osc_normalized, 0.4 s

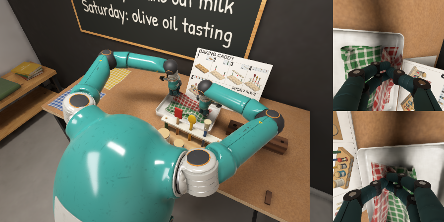R 563 -91 65, 37 1 -93, -93 -5 -37, 0, tips 0 -9 143, 12 4 141, -12 0 146. L 587 101 93, 36 0 -93, 93 4 36, 0, tips 0 4 142, 12 -4 144, -12 -1 146. Base. Camera -197 -290 828, 60 36 -71, 51 -86 0

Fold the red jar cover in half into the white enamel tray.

[-0.021, -0.003, -0.034, -0.004, 0.062, -0.001, 1.00, 0.000, 0.000, 0.000, 0.000, 0.000, 0.000, 0.000, 0.000, 0.000, -0.044, 0.014, -0.116, -0.002, 0.089, -0.007, 0.99, 0.000, 0.000, 0.000, 0.000, 0.000, 0.000, 0.000, 0.000, 0.000, 0.000, 0.000, 0.000]
